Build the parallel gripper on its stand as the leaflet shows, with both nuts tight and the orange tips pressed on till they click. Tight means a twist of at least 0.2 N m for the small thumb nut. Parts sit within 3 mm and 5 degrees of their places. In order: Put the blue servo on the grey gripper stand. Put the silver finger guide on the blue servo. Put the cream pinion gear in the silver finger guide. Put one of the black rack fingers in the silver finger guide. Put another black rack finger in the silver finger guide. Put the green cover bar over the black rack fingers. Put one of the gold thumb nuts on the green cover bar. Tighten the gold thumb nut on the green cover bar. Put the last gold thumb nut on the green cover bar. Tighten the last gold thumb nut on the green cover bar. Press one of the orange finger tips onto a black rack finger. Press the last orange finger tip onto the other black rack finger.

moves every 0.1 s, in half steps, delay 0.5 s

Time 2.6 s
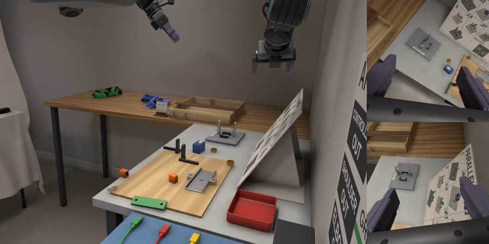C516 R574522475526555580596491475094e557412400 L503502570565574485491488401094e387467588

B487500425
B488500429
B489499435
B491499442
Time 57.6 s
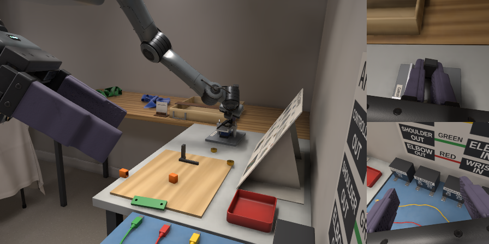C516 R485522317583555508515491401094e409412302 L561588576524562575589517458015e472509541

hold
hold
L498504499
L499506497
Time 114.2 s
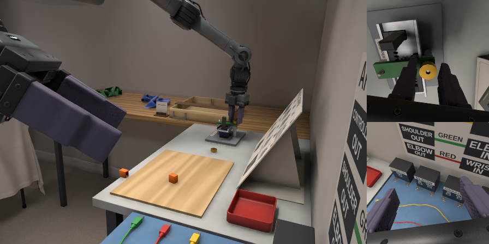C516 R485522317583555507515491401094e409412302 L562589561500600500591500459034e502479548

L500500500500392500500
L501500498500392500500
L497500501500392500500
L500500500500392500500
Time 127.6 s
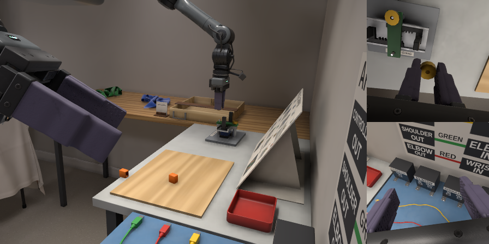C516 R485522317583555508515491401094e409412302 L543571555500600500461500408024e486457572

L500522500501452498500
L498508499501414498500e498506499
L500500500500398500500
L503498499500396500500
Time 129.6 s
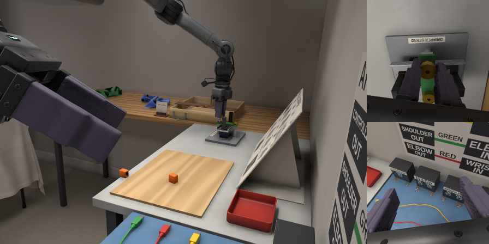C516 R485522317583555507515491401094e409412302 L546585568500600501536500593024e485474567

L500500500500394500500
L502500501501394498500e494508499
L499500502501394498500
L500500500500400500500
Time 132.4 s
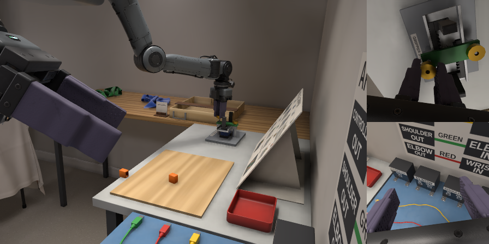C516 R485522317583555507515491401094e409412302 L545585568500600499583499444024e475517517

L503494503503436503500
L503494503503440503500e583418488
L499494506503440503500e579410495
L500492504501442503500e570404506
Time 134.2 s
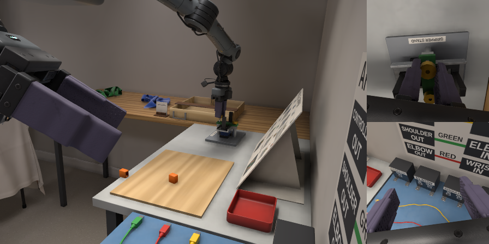C516 R485522317583555507515491401094e409412302 L546585568500600500564500577024e516481511

L500506500498500499500
L500508500e502492510
L500506500e505488509
L503504499e504492506
L500506500e502494505
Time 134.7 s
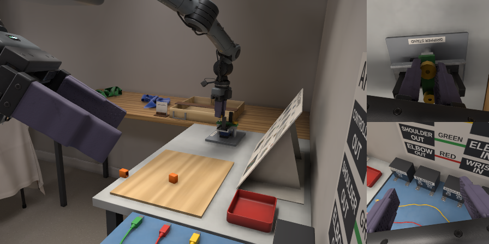C516 R485522317583555507515491401094e409412302 L546585569500600500564500577024e516480511

L500506500e501494507
L500504500e501496507
L500506500
L500506500
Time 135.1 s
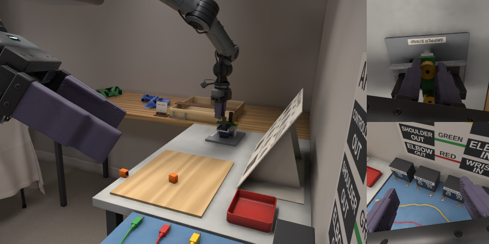C516 R485522317583555508515491401094e409412302 L546587568500600500564500577024e517478513

hold
hold
L502502501500544500500
L502502501500590500500
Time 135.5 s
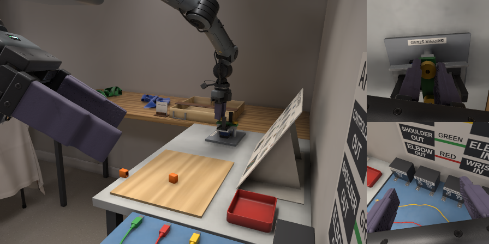C516 R485522317583555508515491401094e409412302 L546588569500600500564500577023e517478515

L502502501500606500500
L502500501501606498500
L500500500501606498500
L500500500500606500500
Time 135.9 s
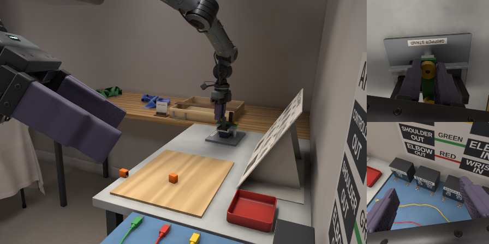C516 R485522317583555507515491401094e409412302 L545588568500600500567500574023e516479514

L500500500500606500500
L500500500500606500500
L500500500500606500500
L500500500498606499500
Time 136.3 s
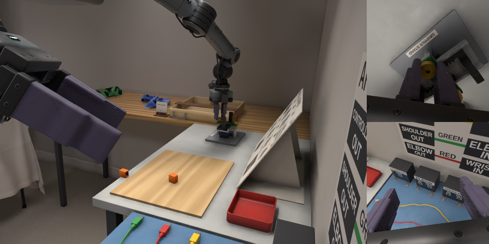C516 R485522317583555507515491401094e409412302 L546588569500600500600500504023e513485512

L499500502498606499500
L499500502500606500500
L499500502500606500500e477530498
L499500502500604500500
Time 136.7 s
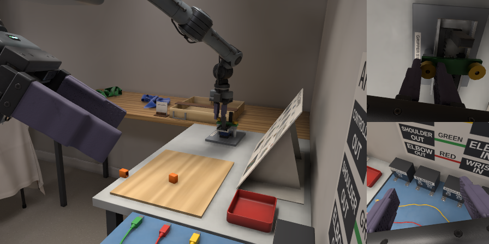C516 R485522317583555507515491401094e409412302 L546588568500600500572500430023e510490511

L499500502500604500500
L499500502498606499500
L499500502498606499500
L498500504500606500500
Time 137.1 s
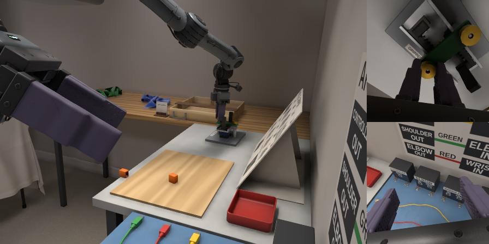C516 R485522317583555507515491401094e409412302 L546588568500600500489500401023e506496511

L498500504500606500500
L500500504500606500500
L500500504500606500500e460530510
L500500504501604498500
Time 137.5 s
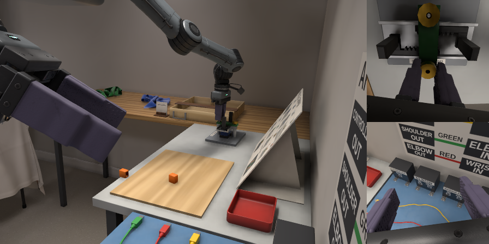C516 R485522317583555507515491401094e409412302 L546588568500600499427499432023e500501511

L500500504501604498500
L500500504500606500500
L500500504500606500500
L501500503501606498500
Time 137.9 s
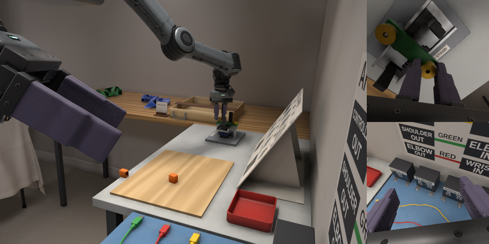C516 R485522317583555507515491401094e409412302 L546588568499600499400500506023e493507513

L501500503501606498500
L501500503500606500500
L501500503500606500500
L501500503500606500500
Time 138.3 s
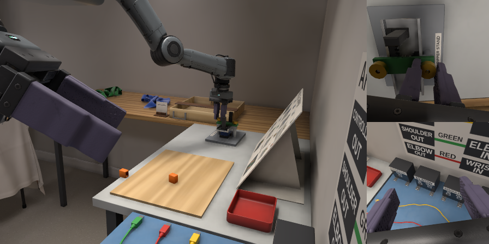C516 R485522317583555508515491401094e409412302 L546588568499600499435500576023e484513515

L501500503500606500500
L501500503498606499500
L502500501498604499500
L502500501500604500500
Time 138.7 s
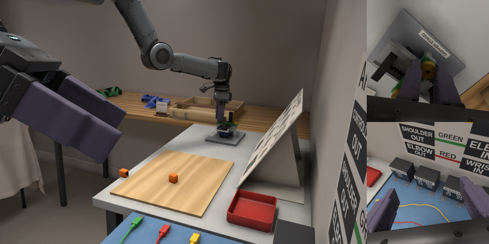C516 R485522317583555508515491401094e409412302 L545588568499600500510500599023e475517517

L502500501501606498500
L502500501498606499500
L500500500500606500500
L500500500501606498500e496496514
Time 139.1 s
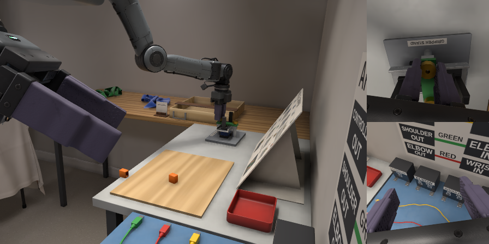C516 R485522317583555508515491401094e409412302 L546588568500600500579501561023e471518520

L500498500498604499500
L499498502498604499500
L499498502501606498500
L501498503501606498500e506480549
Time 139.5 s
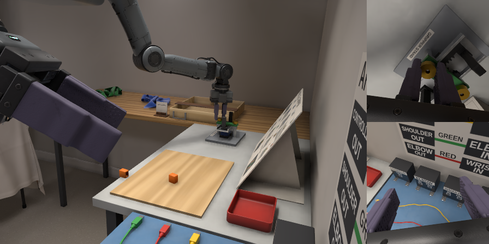C516 R485522317583555508515491401094e409412302 L546589568499600500599501485023e470518524

L502498501500606500500e515466573
L504498502500606500500e517450587
L504498502501604498500e517442587
L501498503500602500500e517438578
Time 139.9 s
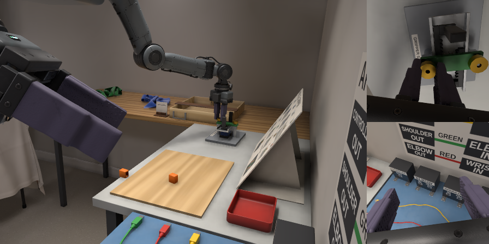C516 R485522317583555508515491401094e409412302 L546589568500600500549500413023e470516529

L501498503500588500500e516446560
L501498503500574500500e515454544
L502498501500568500500e517454539
L504498502500556500500e518450537
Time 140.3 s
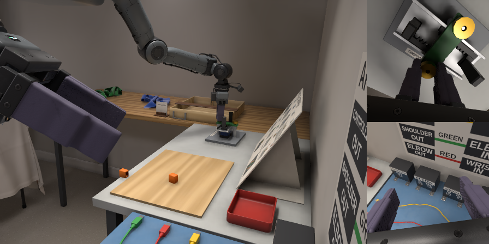C516 R485522317583555508515491401094e409412302 L546589568500600500480500402023e473506546

L504498502500542500500e520446533
L504498502500536500500e522446528
L504498502500534500500e524446524
L504498502500534500500e526446519
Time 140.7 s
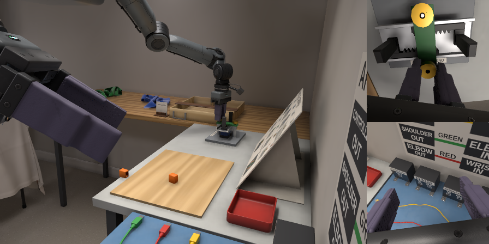C516 R485522317583555508515491401094e409412302 L546589568500600500421500439023e477496556

L504498502500534500500
L504498502500534500500
L502498501499532497500
L502498501499532497500
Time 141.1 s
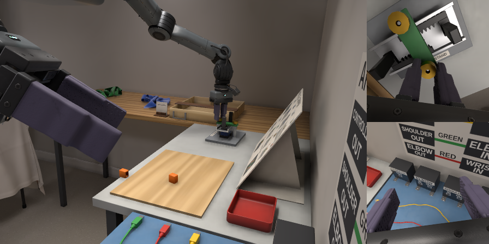C516 R485522317583555508515491401094e409412302 L546589568500600500407499463023e481484563

L502498501500532500500
L502498501500532500500
L502498501500532500500
L501498503500524500500
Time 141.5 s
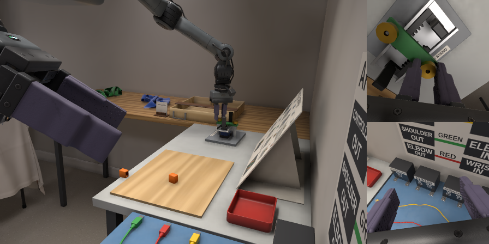C516 R485522317583555507515491401094e409412302 L546589568500600500401500488023e487474565

hold
hold
L501498503500500500515
L501498503500500500511
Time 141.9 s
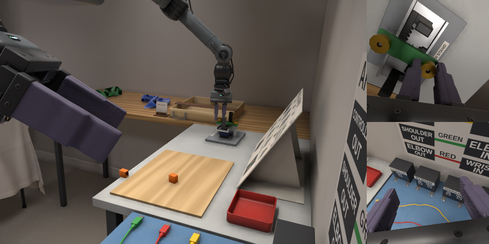C516 R485522317583555507515491401094e409412302 L546589568500600499401500513023e494465564

hold
hold
hold
hold
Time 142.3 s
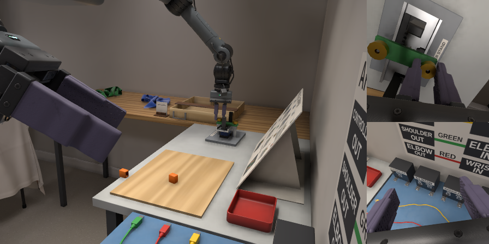C516 R485522317583555507515491401094e409412302 L545589568500600499402500521023e495463564

L501500498500498500500
L500500500500470500500
L500500500500428500500
L500500500502400501500
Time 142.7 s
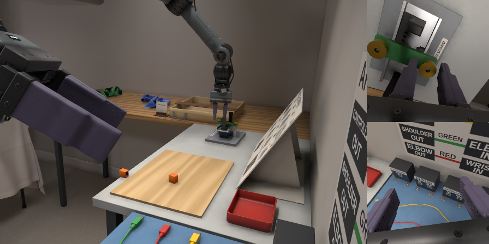C516 R485522317583555508515491401094e409412302 L546588569500600499402500521034e495463564

L500500500502392501500
L500500500500392500500
L499500502500392500500
L500500500500394500500
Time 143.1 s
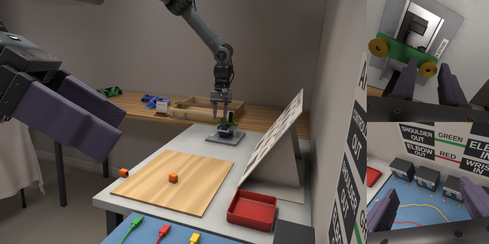C516 R485522317583555507515491401094e409412302 L546588568500600499400500495034e494464564

L501502498500394500500e496506500
L500502500500392500500
L501500498500392500500
L500500500500392500500
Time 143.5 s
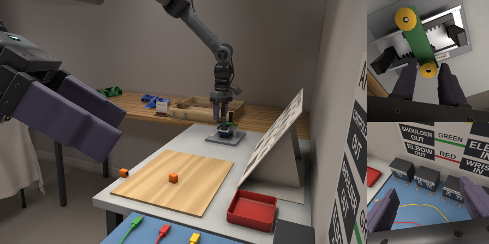C516 R485522317583555507515491401094e409412302 L546588569500600500429500430034e492466565

L500500500500392500500
L500500500500392500500
L500500500500394500500
L500500500499394502500
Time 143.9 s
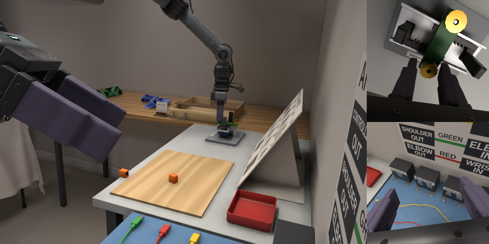C516 R485522317583555507515491401094e409412302 L546588568500600500502500400034e491468565

L500500500499392502500
L500500500500392500500
L499500502502392501500
L500500500500392500500
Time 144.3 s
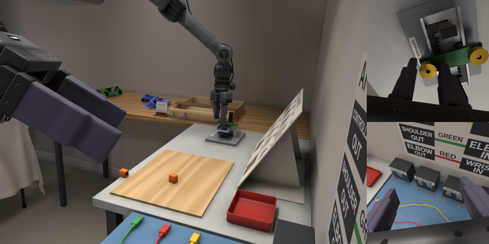C516 R485522317583555507515491401094e409412302 L546588569500600500581500442034e489471566

L501500498500394500500
L498500499499394502500e496508498
L501500498500392500500
L502500501500392500500
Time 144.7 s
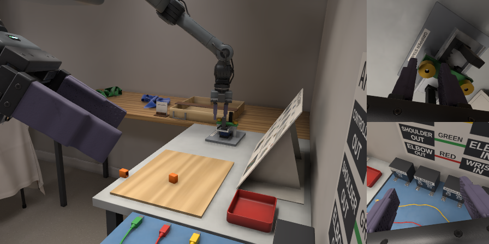C516 R485522317583555507515491401094e409412302 L546588569500600500600500510034e487474565

L497502501499392502500
L500500500500392500500
L500500500500392500500
L500500500500392500500
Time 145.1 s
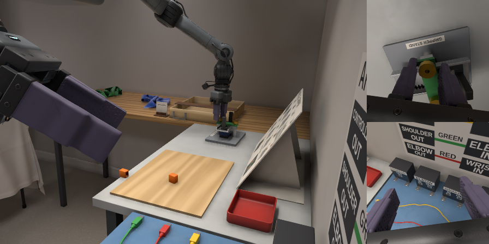C516 R485522317583555507515491401094e409412302 L546588568500600500561500579034e486476565

L500500500500394500500
L500500500500394500500
L500500500499392502500e496510494
L500500500499392502500
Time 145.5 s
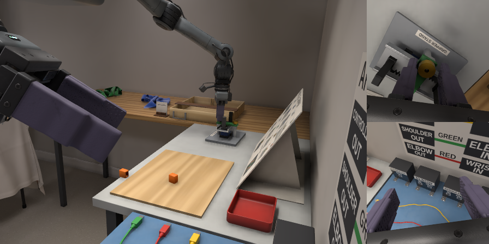C516 R485522317583555507515491401094e409412302 L546588569500600500472500596034e484480565

L503498499500392500500
L498502499500410500500e487524490
L500500500500438500500e482538481
L503500499500454500500e478552472
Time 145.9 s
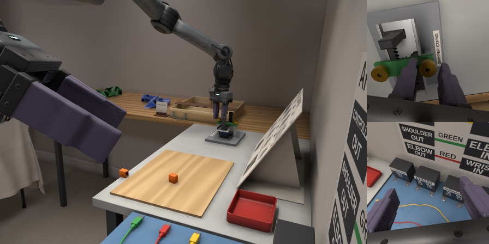C516 R485522317583555507515491401094e409412302 L546589568500600500416500555034e482483564

L500502500500458500500
L499502502502458501500
L502498501502454501500
L501500498500446500500
